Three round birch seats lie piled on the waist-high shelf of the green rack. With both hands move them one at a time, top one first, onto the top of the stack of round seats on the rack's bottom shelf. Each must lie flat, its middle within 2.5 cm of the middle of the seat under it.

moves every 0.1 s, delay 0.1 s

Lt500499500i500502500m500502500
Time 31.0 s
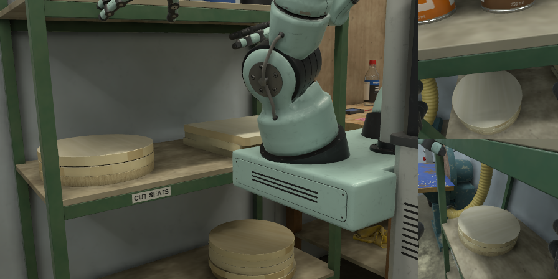C510 R522485567404529501499493600152t500408677i515590678m485590678e649406537 L457467523451550571584506554152t500592677i515410678m485410678e544411404

Lt500506496
Li500518505m500518505
Lt500503497i500518505m500518505
Lt500498500i500518505m500518505
Lt500496501i500519503m500519503
Lt500495502i500519503m500519503
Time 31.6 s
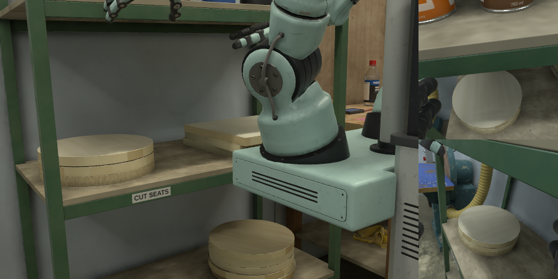C510 R522485567404529501499493600152t500408677i515590678m485590678e649406537 L457467523451550571584506554139t500594674i515433684m485433684e544411405

Lt500495502i500519502m500519502
Lt500494501i500519500m500519500
Lt500494501i500518499m500518499
Lt500493501i500514499m500514499
Lt500490501i500511498m500511498
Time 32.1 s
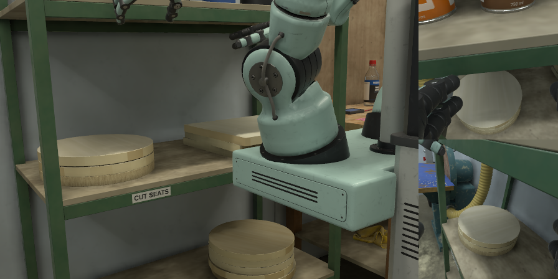C510 R522485567404529501499493600152t500408677i515590678m485590678e649406537 L457467523451550571584506554104t500586676i515459685m485459685e544411405

Lt500489501i500508498m500508498
Lt500487501i500506498m500506498
Rt500495496i500501498m500501498 Lt500490500i500506497m500506497
Rt500493496i500491503m500491503 Li500505497m500505497
Rt500496497i500482505m500482505 Li500505497m500505497
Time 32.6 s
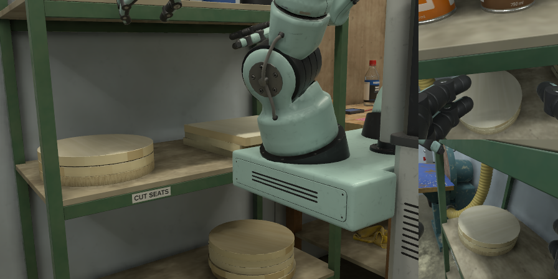C510 R522485567404529501499493600152t500406675i515590678m485590678e649406537 L457467523451550571584506554075t500569677i515472681m485472681e544411405

Rt500501500i500482505m500482505 Li500505497m500505497
Ri500482504m500482504
Rt500503501i500481503m500481503
Rt500503501i500481502m500481502
Rt500504501i500481501m500481501
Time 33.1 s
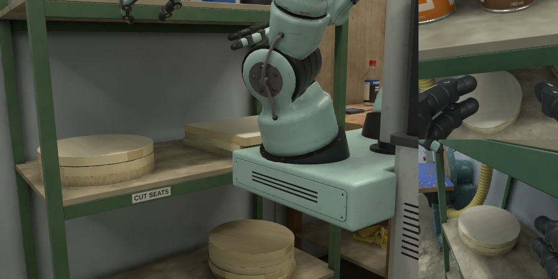C510 R522485567404529501499493600133t500406674i515562685m485562685e649406537 L457467523451550571584506554068t500568677i515477678m485477678e544411405

Rt500504501i500481500m500481500
Rt500505501i500482499m500482499
Rt500507501i500485498m500485498
Rt500509501i500489498m500489498
Rt500511501i500492497m500492497
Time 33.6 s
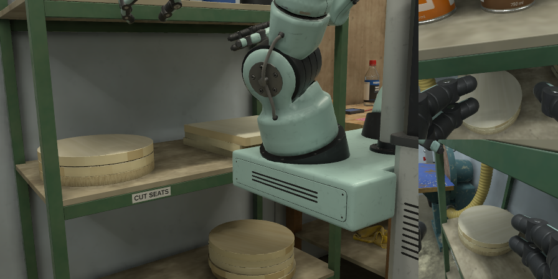C510 R522485567404529501499493600098t500415676i515535684m485535684e649406537 L457467523451550571584506554068t500568677i515477678m485477678e544411405

Rt500512500i500493497m500493497
R500502500t500512500i500494497m500494497 L500502500
R500508500i500494497m500494497e500508500 L500508500e500508500
R500516500e501517499 L500516500e500517500
R500522500e500522500 L500522500e500523500
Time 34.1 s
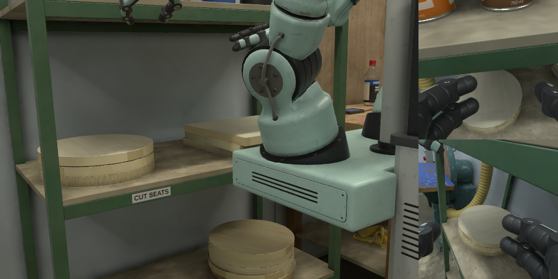C510 R522487567404529501499493600071t500431677i515524679m485524679e649409538 L457469523451550571584506554068t500568677i515477678m485477678e544415405

R500526500e497522503 L500526500e499521501
R500527500e496521504 L500527500e499521501
R500523500e499521501 L500524500e500521500
R500519500e501521499 L500520500e500521500
R500520500e501521500 L500519500e500521500
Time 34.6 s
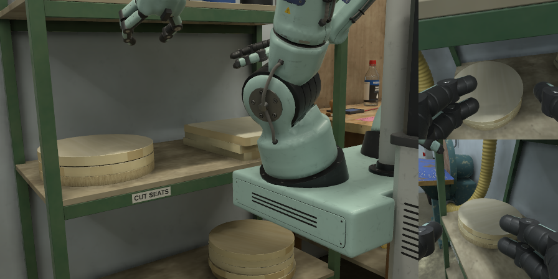C510 R522501567404529501499493600069t500431677i515523678m485523678e648420538 L457483523451550571584506554068t500568677i515477678m485477678e543426405

R500521500e500521500 L500520500e500522500
R500521501e500521499 L500521500e501522500
R500519499e501521499 L500520500e501522500
R500516500e503521497 L500517500e501522499
R500511501e504516496 L500510500e501517499
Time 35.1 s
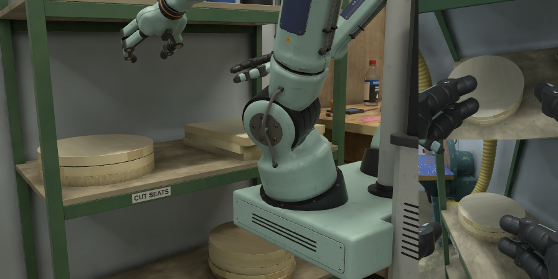C510 R522511567404529501499493600069t500431677i515523678m485523678e648431538 L457493523450550571584506554068t500568677i515477678m485477678e544437405

hold
hold
R500500500
hold
hold
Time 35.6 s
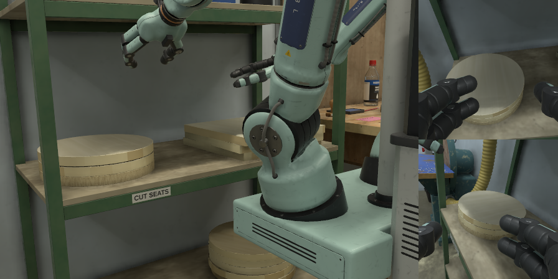C510 R522512567404529501499493600069t500431677i515523678m485523678e649433537 L457494523451550571584506554068t500568677i515477678m485477678e544439405

hold
R500500500
hold
Re503503498 Le501504499
hold
Re505507495 L500499500e501508499
Re506509494 Le502510498
Re507511493 Le502512498
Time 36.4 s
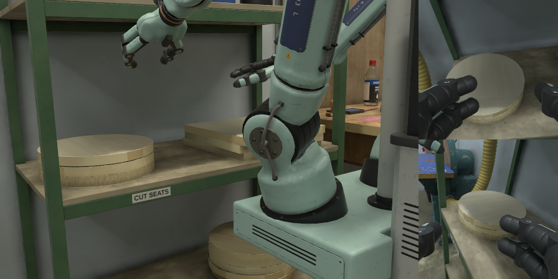C510 R522512567404529501499493600069t500431677i515523678m485523678e651436536 L457494523451550571584506554068t500568677i515477678m485477678e544442404

R500499500e506510493 Le502511499
Re507511493 Le502512499
Re508513493 Le502514499
Re508515493 Le502515498
Re508516492 Le502516499
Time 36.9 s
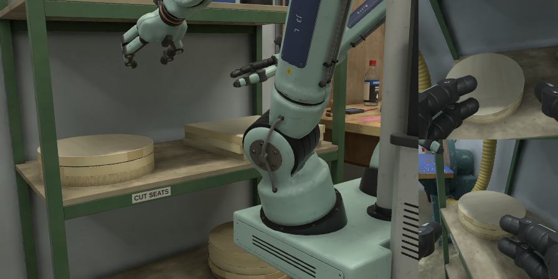C510 R522512567404529501499493600069t500431677i515523678m485523678e654443532 L457494523451550571584506554068t500568677i515477678m485477678e545449403

R500499500e508517491 Le501517499
Re508519492 Le501518499
Re509520492 Le501519499
Re508521492 Le501520500
Re508522492 Le501520500
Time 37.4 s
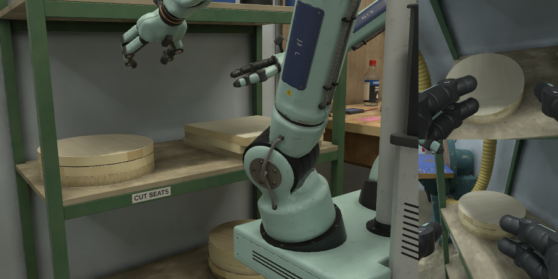C510 R522512567404529501499493600069t500431677i515523678m485523678e658452528 L457494523450550571584506554068t500568677i515477678m485477678e546459403

Re508522492 L500499500e500521501
Re507523493 Le500521501
Re506523493 Le500521502
Re506523494 Le499520502
Re505522494 Le499520502
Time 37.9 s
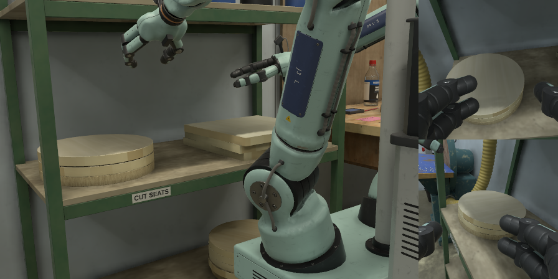C510 R522512567404529501499493600069t500431677i515523678m485523678e662464524 L457494523451550571584506554068t500568677i515477678m485477678e546469404

Re504522495 Le498520503
Re504522495 Le498520503
Re503522495 Le498519503
Re502521495 Le498519504
Re502521496 Le498519504
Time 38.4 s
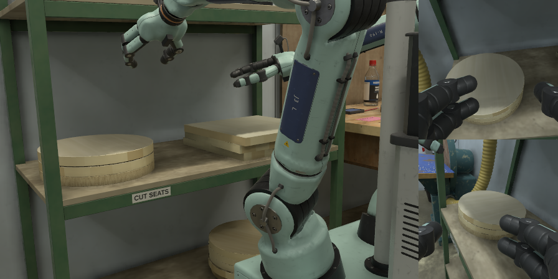C510 R522512567404529501499493600069t500431677i515523678m485523678e664476522 L457494523451550571584506554068t500568677i515477678m485477678e545480405

Re501521496 Le497519504
Re501521496 Le496519504
Re500521496 Le496519505
Re500521497 Le496519505
Re500521497 Le496518506
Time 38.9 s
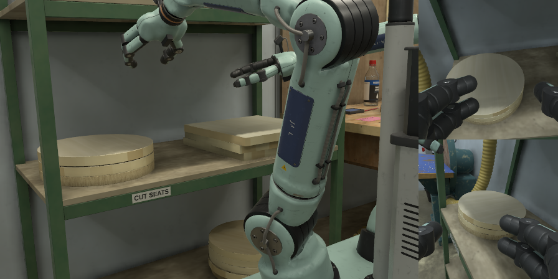C510 R522512567404529501499493600069t500431677i515523678m485523678e664487520 L457494523451550571584506554068t500568677i515477678m485477678e543490408

Re499521497 Le496518506
Re499521498 Le495518506
Re499521499 Le495518506
Re498520499 Le495518507
Re498520499 Le494518507
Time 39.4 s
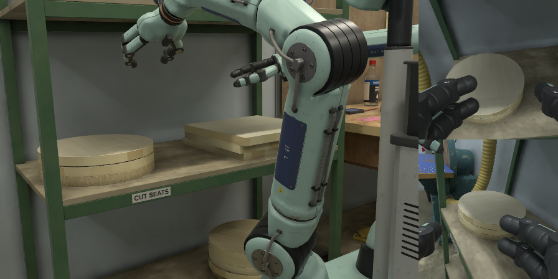C510 R522512567404529501499493600069t500431677i515523678m485523678e663498519 L457494523451550571584506554068t500568677i515477678m485477678e541499411

Re498520500 Le494518507
Re497520500 Le494518507
Re497520500 Le493518508
Re497520501 L500501501e493518508
R500500500e497520502 Le493517508
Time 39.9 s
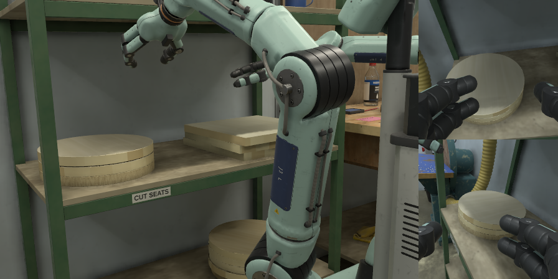C510 R522512567404529501499493600069t500431677i515523678m485523678e662508519 L457494523451550571584506554068t500568677i515477678m485477678e537508415

Re497517502 Le494515508
Re497514502 Le494512507
Re498512501 Le495511505
Re498511501 Le495510505
Re498510501 Le496509505
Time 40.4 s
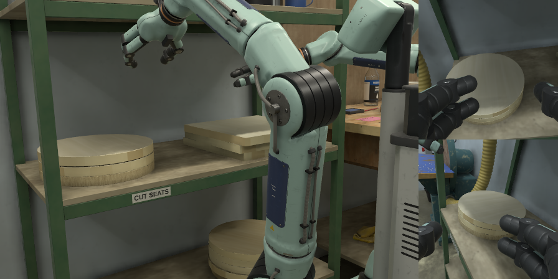C510 R522512567404529501499493600069t500431677i515523678m485523678e660516520 L457494523451550571584506554068t500568677i515477678m485477678e534515418

R500501500e499509502 Le497508504
Re499507501
L500501500
Re499504501 Le498504502
hold
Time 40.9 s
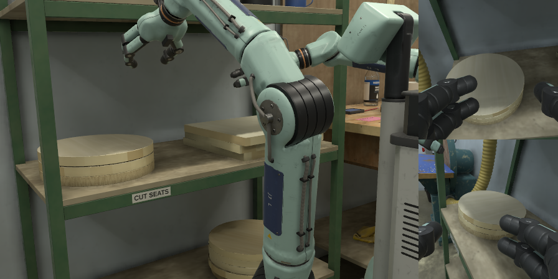C510 R522512567404529501499493600069t500431677i515523678m485523678e660519520 L457494523450550571584506554068t500568677i515477678m485477678e533518420

hold
hold
L500500500
hold
hold
R498500502499502498500 L497502502500498499500
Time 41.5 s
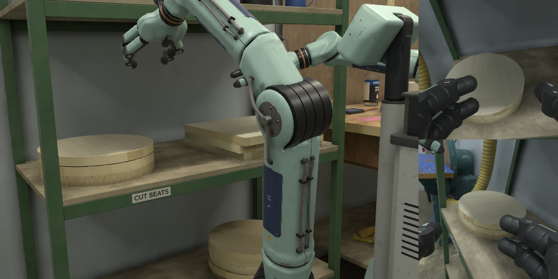C510 R522512567404529501499493600069t500431677i515523678m485523678e660519520 L457494523451550571584506554068t500568677i515477678m485477678e533518420

R495501503497504497500 L495505504500496498500
R491501506496507495500 L491508508500494497500
R489501507494510493500 L489510510501492495500
R487501509493512492500 L487512512501490494500
R487501509493513492500 L486512512501489495500
